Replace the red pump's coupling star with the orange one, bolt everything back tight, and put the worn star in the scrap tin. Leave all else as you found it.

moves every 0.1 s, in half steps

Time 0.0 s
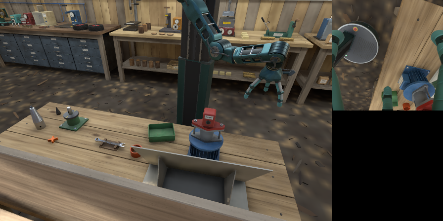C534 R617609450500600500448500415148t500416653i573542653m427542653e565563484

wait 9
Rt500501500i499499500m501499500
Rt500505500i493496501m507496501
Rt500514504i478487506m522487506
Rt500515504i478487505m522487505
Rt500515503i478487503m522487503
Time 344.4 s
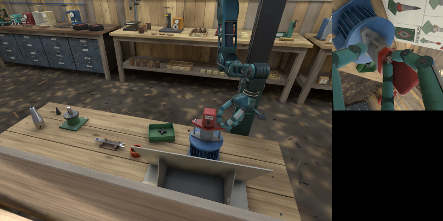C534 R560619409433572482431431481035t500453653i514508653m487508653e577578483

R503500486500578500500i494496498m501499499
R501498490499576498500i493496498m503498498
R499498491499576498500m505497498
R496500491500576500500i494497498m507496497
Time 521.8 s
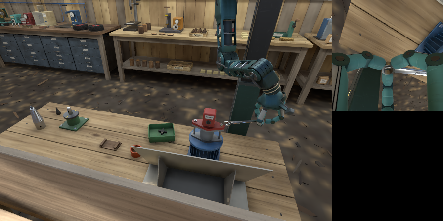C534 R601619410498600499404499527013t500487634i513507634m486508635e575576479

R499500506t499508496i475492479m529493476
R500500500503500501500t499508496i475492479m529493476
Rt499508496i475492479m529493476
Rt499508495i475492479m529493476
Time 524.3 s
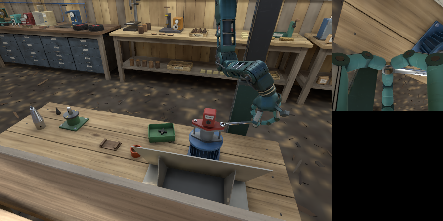C534 R597620409498600501404498527013t500487634i513507634m486508634e574575478

Rt499508495i475492479m529493476
Rt499508495i475492479m529493476
Rt499508496i475492479m529493476
R500498493498506501500t499508496i475492479m529493476
R498498472499520503500t499508496i475492479m529493476
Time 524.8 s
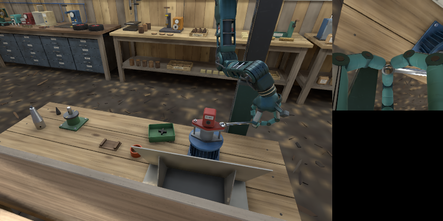C534 R596620408498600500404498529013t500487634i513507634m486508635e574575478

R496500455501532502500t499508495i475492479m529493476
R491500446500536500500t499508495i475492479m529493476
R488500446500538500500t499508495i475492479m529493476
R483498449498538501500t499508495i475492479m529493476
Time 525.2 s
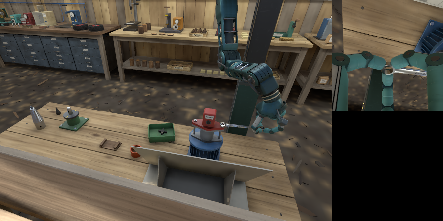C534 R595620397498600502417497555013t500487634i513507634m486508634e574572471

R480498451498538501500t499508495i475492479m529493476
R478498452498538501500t499508495i475492479m529493476
R473500453500538500500t499508496i475492479m529493476
R470500455500538500500t499508496i475492479m529493476
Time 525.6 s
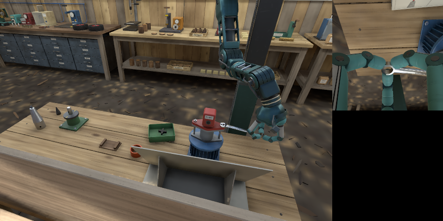C534 R591620388498600503433497574013t500487634i513507634m486508635e574568465

R467500457498538501500t499508496i475492479m529493476
R465500461498538501500t499508495i475492479m529493476
R466498467498532501500t499508495i475492479m529493476
R481498482t499508495i475492479m530493476
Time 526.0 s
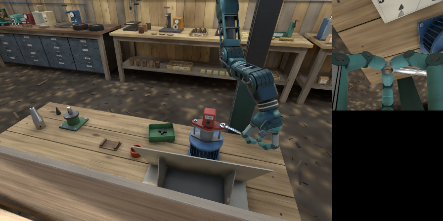C534 R584620380499600502456497590013t500487634i513507634m485508634e573565460

Rt499508496i475492479m530493476
R497500499500500500500t499508496i475492479m529493476
Rt499508496i475492479m529493476
Rt499508495i475492479m529493476
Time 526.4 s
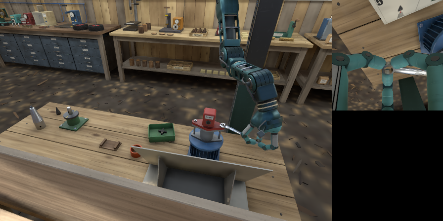C534 R583620379499600502458498591013t500487634i513507634m485508635e572565460

R492500496501502502500t499508495i475492479m530493476
R480498484501514502500t499508495i475492479m530493476
R467498476500526500500t499508495i475492479m530493476
R461500473500530500500t499508496i475492479m530493476
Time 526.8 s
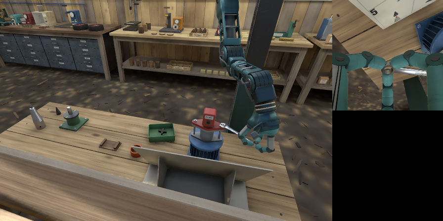C534 R579620376499600502471497596013t500487634i513507634m485508635e572563458

R467500479500524500500t499508496i475492479m530493476
R479498487500512500500t499508496i475492479m530493476
Rt499508495i475492479m530493476
Rt499508495i475492479m530493476
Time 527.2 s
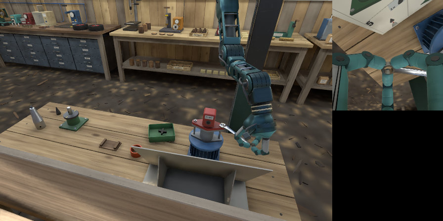C534 R576620374500600502479498598013t500487634i513507634m485508635e571561456

Rt499508495i475492479m530493476
Rt499508496i475492479m530493476
R500500500501496502500t499508496i475492479m530493476
R503500501501494502500t499508495i475492478m530493475
R504500502500492500500t499508495i475492479m530493476
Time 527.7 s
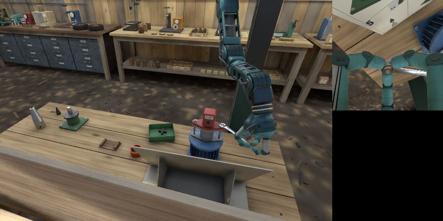C534 R576620374499600502478497597013t500487634i513507634m486508635e571561456

R506500501t499508495i475492479m529493476
R508500497t499508495i475492479m529493476
R512498492t499508495i475492479m529493476
R519496485t499508495i475492478m529493475
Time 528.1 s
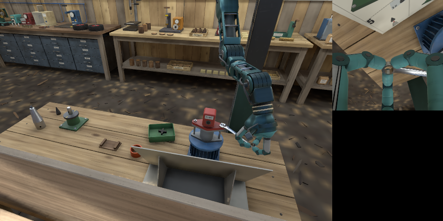C534 R577621374499600502476497597013t500487634i513507634m486508635e571561456

R532492483500490500500t499507495i474492478m530493475
R550492503500472500500t499507496i475492479m529493476
R560496532501458502500t499508496i475492479m529493476
R561496553501452502500t499508496i475492479m529493476
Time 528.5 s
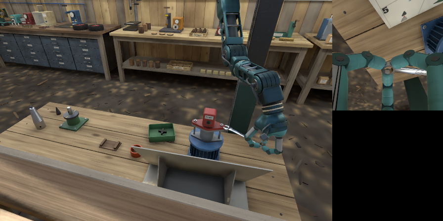C534 R586619375498600502460498592013t500487634i513507634m486508635e574562457

R554494563502448499500t499508496i475492479m529493476
R545498568502448499500t499508495i475492478m529493475
R541500569502448499500t499508495i475492478m529493475
R534502569502448499500t499508495i475492478m529493475
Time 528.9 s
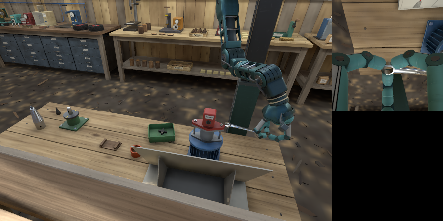C534 R596619387498600501432498573013t500487634i513507634m486508635e576568465

R525500570502450499500t499508496i475492479m529493476
R518500570503454501500t499508496i475492479m529493476
R510500565503456501500t499508496i475492479m529493476
R501502559502460499500t499508495i475492478m529493475
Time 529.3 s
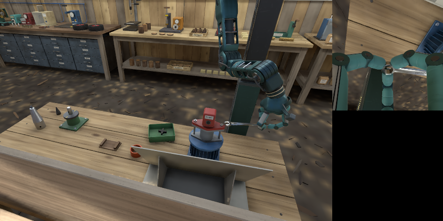C534 R601619402497600501410497544013t500487634i513507634m486508635e576574474

R497502545500470500500t499508495i475492478m529493475
R498500523501486502500t499508495i475492478m529493475
R502500506503496501500t499508496i475492479m529493476
Rt499508496i475492479m529493476
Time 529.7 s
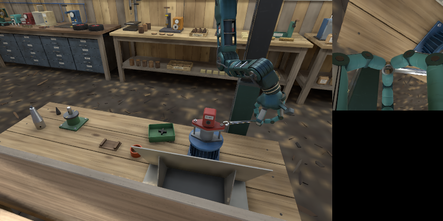C534 R601619410497600500404497526013t500487634i513507634m486508635e575575478

Rt499508496i475492479m529493476
R500500500t499508495i475492478m529493475
R501504502501500504500t499508495i475492478m529493475
R502508503t499508495i475492478m529493475
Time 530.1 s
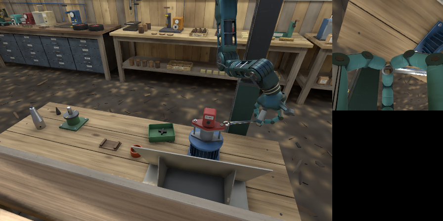C534 R601620410496600501404496526013t500487634i513507634m486508635e575575478

R498508501t499507496i475492479m529493476
R494506499t499507496i475492479m529493476
Rt499507496i475492479m529493476
Rt499508495i475492478m529493475
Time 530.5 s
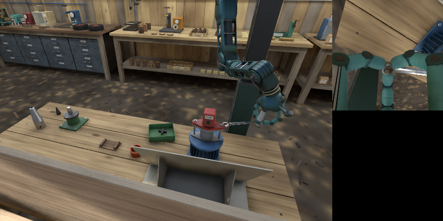C534 R600621410496600501404495526013t500487634i513507634m486508635e575575478

Rt499508495i475492478m529493475
Rt499507496i475492479m529493476
Rt499507496i475492478m529493475
Rt499507496i475492478m529493475
R498498501t499507496i475492478m529493475
Rt499507496i475492478m529493475
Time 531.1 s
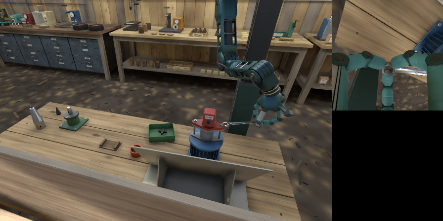C534 R600621410496600501404496526013t500487634i513507634m486508635e575575478

R497498502t499507496i475492478m529493475
R496498501t499507496i475492478m529493475
R494498499t499507496i475492478m529493475
R493498497t499507496i475492478m529493475
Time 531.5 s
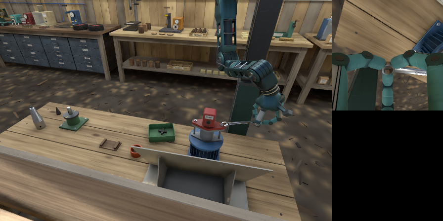C534 R599620410496600501404496526013t500487634i513507634m486508635e575575478

R492500498t499507496i475492478m529493475
R492500498t499507496i475492478m529493475
R492500498t499507496i475492478m529493475
R492498498t499507496i475492478m529493475
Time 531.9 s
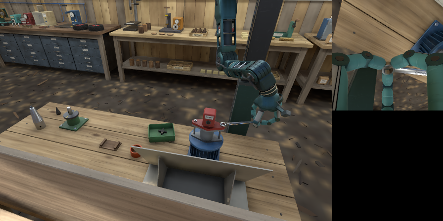C534 R597621410496600501404496526013t500487634i513507634m486508635e574575478

R493498497t499507496i475492478m529493475
Rt499507496i475492478m529493475
Rt499507496i475492478m529493475
Rt499507496i475492478m529493475
R498500501t499507496i475492478m529493475
Rt499507496i475492478m529493475
R499500498t499507496i475492478m529493475
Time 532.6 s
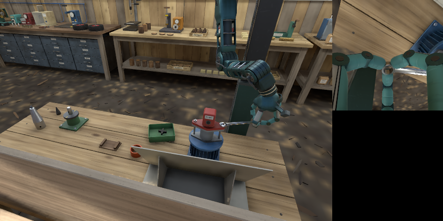C534 R597620409496600501404495526013t500487634i513507634m486508635e574575478

R499500484499510503500t499507496i475492478m529493475
R497498466499522503500t499507496i475492478m529493475
R495498456499530503500t499507496i475492478m530493475
R492498452498532501500t499507496i475492478m530493475
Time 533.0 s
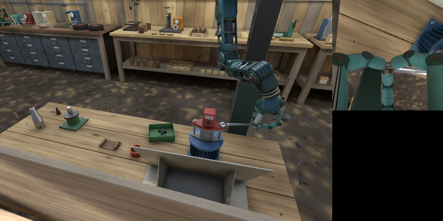C534 R596620403494600502409494542013t500487634i513507634m485508635e575574474

R493500464498522501500t499507496i475492478m530493475
Rt499507496i475492478m530493475
R496498491t499507496i475492478m530493475
Rt499507496i475492478m530493475
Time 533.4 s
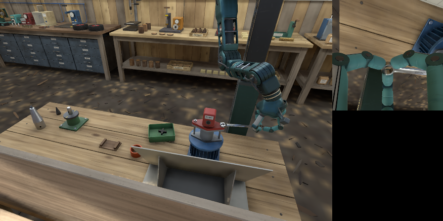C534 R596621400494600502412494548013t500487634i513507634m485508635e575572472

R497498492500502500500t499507496i475492478m530493475
R492498477500514500500t499507496i475492478m530493475
R487498458500526500500t499507496i475492478m530493475
R486500461498522501500t499507496i475492478m530493475
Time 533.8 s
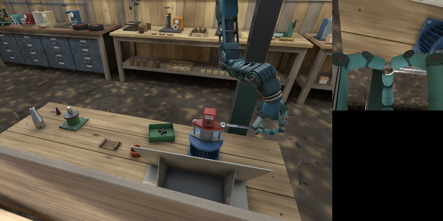C534 R594620396495600503419494558013t500487634i513507634m485508635e575571469

R493500478498510501500t499507496i475492478m530493475
R496498491t499507496i475492478m530493475
Rt499507496i475492478m530493475
R496498493499502498500t499507496i475492478m530493475
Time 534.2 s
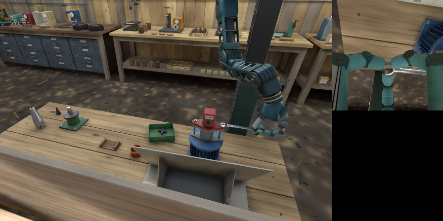C534 R594620395495600503420494560013t500487634i513507634m485508635e575570469

R490498478500514500500t499507496i475492478m530493475
R481498460498526501500t499507497i475492479m530493475
R482498462498522501500t499507497i475493479m530493475
Rt499507497i475493479m530493475
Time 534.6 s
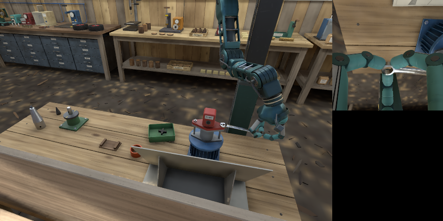C534 R592621391495600504428494570013t500487634i513507634m485508635e575569466

Rt499507496i475493478m530493475
Rt499507496i475493478m530493475
Rt499507496i475493478m530493475
R497498495500498500500t499507496i475492478m530493475
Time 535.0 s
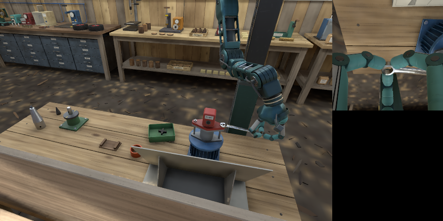C534 R592620390495600503429494570013t500487634i513507634m485508635e575569466

R500500500500494500500t499507497i475492479m530493475
R501500504500492500500t499507497i475492479m530493475
R502498506500492500500t499507496i475492478m530493475
R505498504500494500500t499507496i475492478m530493475
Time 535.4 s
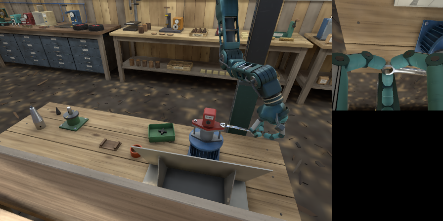C534 R593620391496600503426495567013t500487634i513507634m486508635e575569466

R508500502t499508496i475492478m529493475
R513498498t499507496i475492478m529493475
R519496497t499507496i475492478m529493475
R523496494t499507496i475492478m529493475
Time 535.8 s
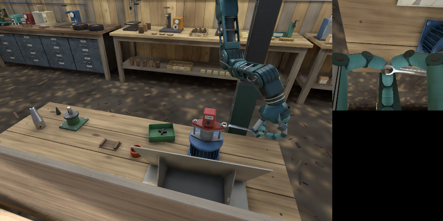C534 R594620391496600503425495566013t500487634i513507634m486508635e576569466

R519498497501498502500t499507496i475492478m529493475
R512498499t499507496i475492478m529493475
Rt499507496i475492478m529493475
Rt499507496i475492478m529493475
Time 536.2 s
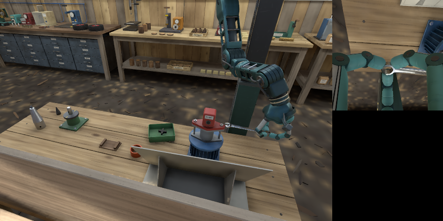C534 R597620391495600503425494566013t500487634i513507634m486508635e577568465

Rt499507496i475492478m529493475
R502500499t499507496i475492478m529493475
R509488496500496500500t499507496i475492478m529493475
R514474493498488501500t499507496i475492478m529493475
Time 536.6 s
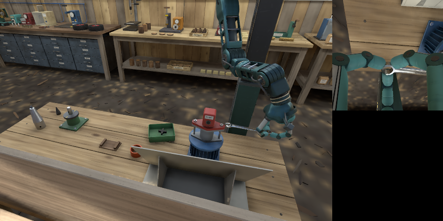C534 R598618390495600503423494564013t500487634i513507634m486508635e577568465

R502474492494464506500t499507496i475492478m529493475
R482484491489436509500t499507496i475492478m529493475
R457490486483418514500t499507496i475492478m529493475
R436492480479410519500t499507496i475492478m529493475
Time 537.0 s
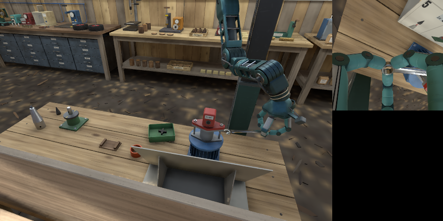C534 R594615388489599492405492529013t500487634i513507634m486508635e576566462

R419492475476408528500t499507496i475492478m529493475
R406492471473408532500t499507496i475492478m529493475
R400494468475410538500t499507496i475492478m529493474
R395492469477414544500t499507496i475492479m529493475
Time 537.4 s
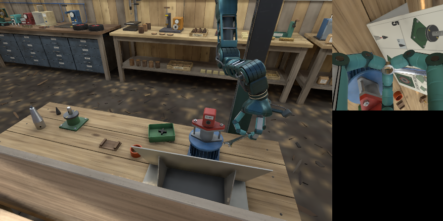C534 R572613380481590460415465460013t500487634i513507634m486508635e569566461

R393492473483414547500t499507496i475492479m529493475
R390490479491414552500t499507496i475492478m529493475
R393488487500414550500t499507496i475492478m529493475
R395486498509414549500t499507496i475492478m529493475
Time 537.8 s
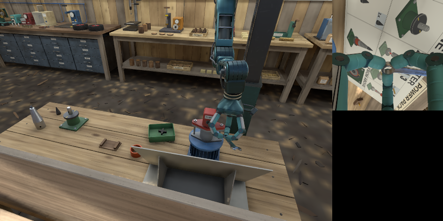C534 R551611376482581445463442427013t500487634i513507634m486508635e563564460

R396482509518414546500t499507496i475492479m529493475
R397478518528414542500t499507496i475492479m529493475
R397474530536416536500t499507496i475492478m529493475
R396468543544418531500t499507496i475492478m529493475
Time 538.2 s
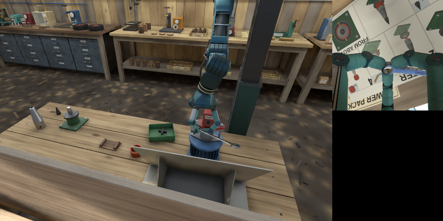C534 R526606382493589455539461416013t500487634i513507634m486508635e555560456

R401460554548424521500t499507496i475492479m529493475
R406456560550434515500t499507496i475492479m529493475
R411454564552442506500t499507496i475492478m529493475
R417452567552450502500t499507496i475492478m529493475
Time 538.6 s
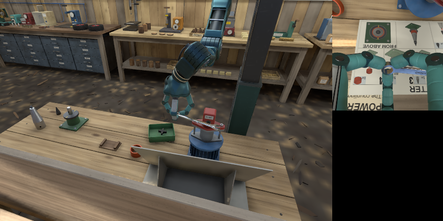C534 R506597396500599490577494437013t500487634i513507634m486508635e546552452

R447464547534468501500t499507496i475492478m529493475
R481486518t499507496i475492479m529493475
R499498503503498501500t499507496i475492479m529493475
Rt499507496i475492478m529493475
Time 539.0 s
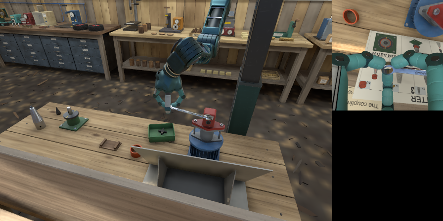C534 R501594401500600500583500444013t500487634i513507634m486508635e542549450

Rt499507496i475492478m529493475
Rt499507496i475492478m529493475 B504500500
Rt499507496i475492479m529493475 B512500500
Rt499507496i475492479m529493475 B522500500
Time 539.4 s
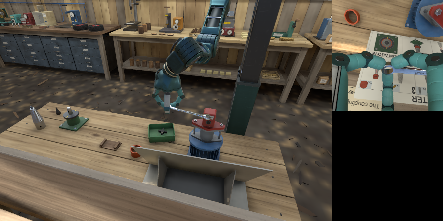C534 R499594402499600501583501444013t500487634i513507634m486508635e540549451

R492500503499500498500t499507496i475492479m529493475 B532500501
Rt499507496i475492478m529493475 B541500501
Rt499507496i475492478m529493475 B549500501
R497500502t499507496i475492478m529493475 B556500500
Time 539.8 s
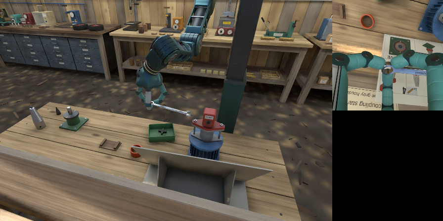C534 R484594407500600500583501444013t500487634i513507634m486508635e525549457

Rt499507496i475492479m529493475 B561500501
Rt499507496i475492479m529493475 B565500501
Rt499507496i475492479m529493475 B568500501
Rt499507496i475492478m529493475 B569500501
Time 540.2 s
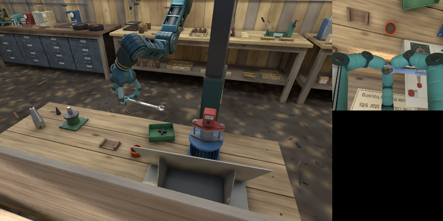C534 R455594418500600500583500444013t500487634i513507634m486508635e499549466

Rt499507496i475492478m529493475 B569500501
Rt499507496i475492478m529493475 B567500501
Rt499507496i475492479m529493475 B563500500
Rt499507496i475492479m529493475 B558500500
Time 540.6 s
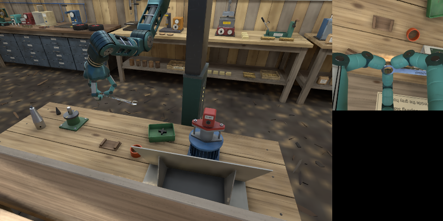C534 R431594426500600500583500444013t500487634i513507634m486508635e472549476

Rt499507496i475492479m529493475 B551500501
Rt499507496i475492478m529493475 B544500501
Rt499507496i475492478m529493475 B536500501
Rt499507496i475492479m529493475 B526500500
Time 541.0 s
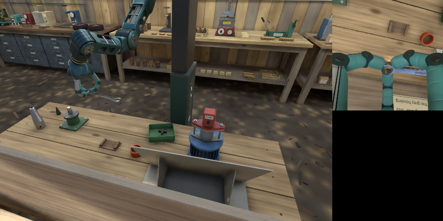C534 R411595433500600500583500445013t500487634i513507634m486508635e453549482

Rt499507496i475492479m529493475 B516500500
Rt499507496i475492479m529493475
Rt499507496i475492478m529493475
Rt499507496i475492478m529493475
